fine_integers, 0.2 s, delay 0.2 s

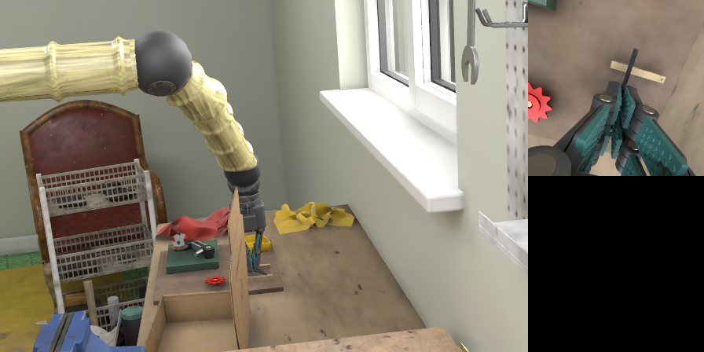R 826 -223 49, 1 -1 -100, 88 -48 1, 3. Base. Camera -84 -1774 720, 51 82 -25, 83 -54 -9
82626,-22287,4867,26954,15947,39,319,0,0,0

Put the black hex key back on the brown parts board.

82227,-22052,3572,26973,15957,-22,0,1,0,-2
